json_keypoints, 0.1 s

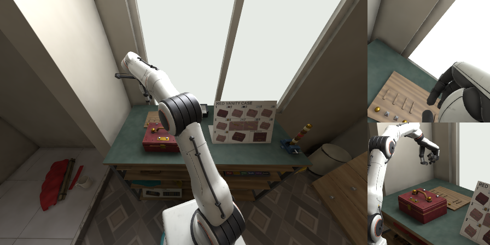R 777 128 253, -11 -5 -99, 91 -40 -8, 2, tips 24 50 155, 26 84 156, 9 61 105, -14 57 94, -30 55 85. Base. Camera 21 132 709, 70 -22 -68, -30 -95 0
{"arm": {"points": [789.3, 134.2, 372.5, 766.5, 132.8, 254.2, 786.5, 124.0, 252.4], "thumb": [24.2, 49.6, 155.1], "index": [25.6, 84.3, 156.4], "middle": [8.9, 61.4, 105.1], "ring": [-13.9, 57.1, 94.2], "little": [-30.5, 55.5, 85.1]}, "base": [0.0, 0.0, 0.000]}

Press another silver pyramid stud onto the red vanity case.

{"arm": {"points": [811.5, 158.4, 350.4, 787.9, 154.4, 232.4, 807.6, 146.0, 230.7], "index": [25.5, 84.1, 156.3], "middle": [8.8, 61.9, 105.3], "ring": [-14.0, 57.8, 93.6], "little": [-29.9, 55.5, 84.4]}}
